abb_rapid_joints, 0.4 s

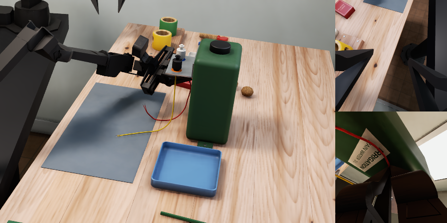R joints 47 56 58 -100 85 143, 604 -175 127, 82 -56 12, 45 76 47, 0. L joints 19 -8 120 39 56 83, 362 255 141, 11 -59 -80, -98 6 -17, 66. Camera 474 -1377 743, 6 85 -52, 100 -2 8
T_ROB_R: MoveAbsJ [47.3,56.3,57.9,-99.8,85.2,143.4], vmax, fine, tool0;
T_ROB_R: g_MoveTo 0.0;
T_ROB_L: MoveAbsJ [18.8,-8.0,119.5,39.2,55.6,83.1], vmax, fine, tool0;
T_ROB_L: g_MoveTo 66.0;

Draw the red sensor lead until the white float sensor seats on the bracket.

T_ROB_R: MoveAbsJ [47.0,58.9,55.1,-102.7,87.4,150.7], vmax, fine, tool0;
